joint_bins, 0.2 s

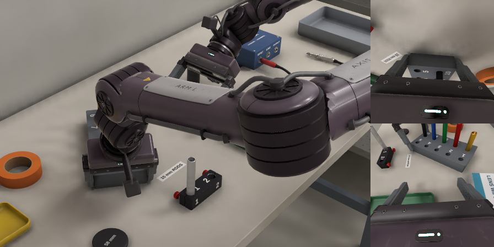R joints 78 7 -107 58 -16 31 -112, 579 181 57, 0 85 -53, 100 0 0, 110. L joints 67 76 -83 85 -51 9 61, 535 423 20, 35 -27 -90, 62 78 0, 100. Torso joints 711. Camera -100 997 728, 53 -63 -57, -76 -65 2

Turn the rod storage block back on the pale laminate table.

128 128 128 128 128 128 128 255 128 128 128 128 128 128 128 255 128
